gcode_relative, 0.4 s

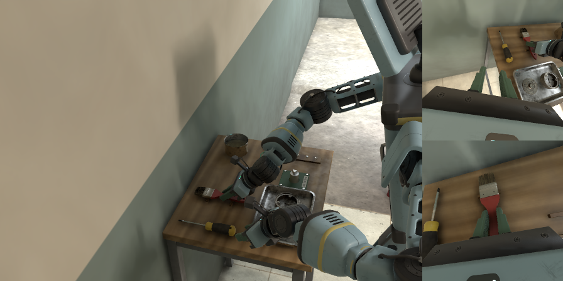R 596 74 20, 71 1 -70, 0 -100 -1, 19. L 438 367 179, 64 -30 -70, -42 -91 1, 30. Base. Camera 209 1133 1053, 30 -76 -57, -94 -33 -7

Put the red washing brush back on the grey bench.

T1 G91 G1 X0.0 Y0.0 Z0.0 A0.0 B0.0 C0.0 S40.7
